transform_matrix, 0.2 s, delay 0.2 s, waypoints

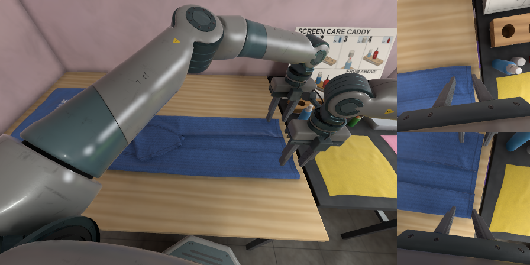R 472 -199 54, 0 0 -100, 21 -98 0, 50. L 663 -156 54, 0 0 -100, 21 -98 0, 50. Base. Head 15 50. Camera 130 18 528, 62 17 -77, 26 -97 0
right matrix: 0.979 0.206 -0.003 0.472 0.206 -0.979 0.001 -0.199 -0.003 -0.001 -1.000 0.054; gripper: 0.050
left matrix: 0.977 0.214 -0.004 0.663 0.214 -0.977 0.000 -0.156 -0.004 0.000 -1.000 0.054; gripper: 0.050
base: 0.000 0.000 0.000
head: 0.261 0.872

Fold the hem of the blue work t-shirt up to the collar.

right matrix: 0.978 0.207 -0.003 0.472 0.207 -0.978 0.001 -0.199 -0.003 -0.002 -1.000 0.050
left matrix: 0.978 0.209 -0.001 0.662 0.209 -0.978 0.005 -0.154 0.000 -0.005 -1.000 0.050
